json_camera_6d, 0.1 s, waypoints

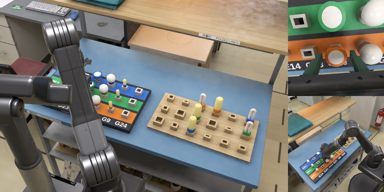R -301 -6 1496, -1 70 71, 93 27 -25, 64. Base. Camera 1997, 1 -70 -71
{"arm": {"position": [-0.301, -0.006, 1.496], "rotation": [0.370, -0.656, 0.658, 0.929, 0.270, -0.253], "gripper": 0.064}, "base": [0.000, 0.000, 0.000]}

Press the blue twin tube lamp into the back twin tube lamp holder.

{"arm": {"position": [-0.292, -0.037, 1.463], "rotation": [0.370, -0.655, 0.659, 0.929, 0.268, -0.255], "gripper": 0.064}, "base": [0.000, 0.000, 0.000]}
